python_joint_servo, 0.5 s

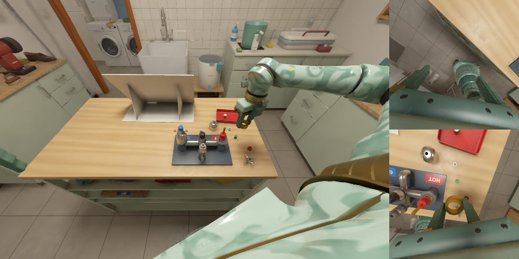R joints 111 81 -112 119 -122 99 -169, 379 -395 148, 1 0 -100, -7 -100 0, 40. L joints 102 63 -77 114 150 -133 102, 413 303 281, 0 0 -100, 0 -100 0, 110. Torso joints 354. Base. Head -27 48. Camera 130 -36 539, 59 -30 -75, -45 -89 0
right.servo_j([1.944, 1.420, -1.955, 2.082, -2.128, 1.726, -2.949])
right.gripper.move(0.040)
left.servo_j([1.784, 1.098, -1.348, 1.995, 2.612, -2.329, 1.788])
left.gripper.move(0.110)
torso.move(0.354)
base.move(0.000, 0.000, 0.000)
head.move(-0.470, 0.842)

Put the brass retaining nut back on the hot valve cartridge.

right.servo_j([2.015, 1.200, -1.955, 2.156, -2.045, 1.738, -2.820])
right.gripper.move(0.001)
left.servo_j([1.785, 1.098, -1.348, 1.998, 2.612, -2.328, 1.790])
